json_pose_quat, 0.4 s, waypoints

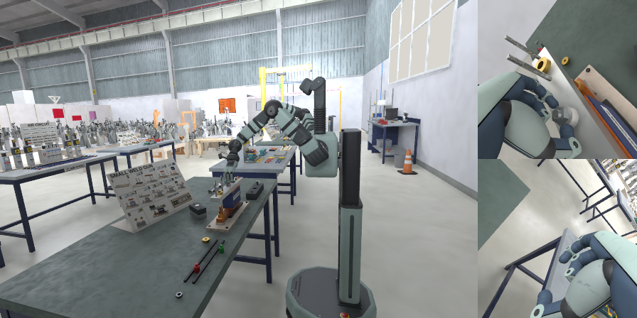R 510 -410 314, 0 0 -100, 98 -20 0, 26, tips 13 13 91, 13 66 91, 5 37 62, -8 34 55. L 480 350 165, 1 0 -100, 4 -100 0, 14, tips 14 -20 90, 14 -58 91, 6 -36 63, -9 -34 55. Base. Camera 51 1452 518, 31 -93 -19, -95 -31 -6
{"right": {"position": [0.510, -0.410, 0.314], "rotation": [0.002, 0.774, 0.633, 0.001], "gripper": 0.026, "thumb": [0.013, 0.013, 0.091], "index": [0.013, 0.066, 0.091], "middle": [0.005, 0.037, 0.062], "ring": [-0.008, 0.034, 0.055]}, "left": {"position": [0.480, 0.350, 0.165], "rotation": [0.001, 1.000, 0.018, 0.006], "gripper": 0.014, "thumb": [0.014, -0.020, 0.090], "index": [0.014, -0.058, 0.091], "middle": [0.006, -0.036, 0.063], "ring": [-0.009, -0.034, 0.055]}, "base": [0.000, 0.000, 0.000]}

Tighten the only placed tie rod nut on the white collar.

{"right": {"position": [0.509, -0.409, 0.314], "thumb": [0.013, 0.012, 0.091], "ring": [-0.008, 0.034, 0.056]}, "left": {"position": [0.479, 0.350, 0.165], "rotation": [0.002, 0.999, 0.034, 0.007], "index": [0.014, -0.059, 0.091], "middle": [0.006, -0.036, 0.062]}}
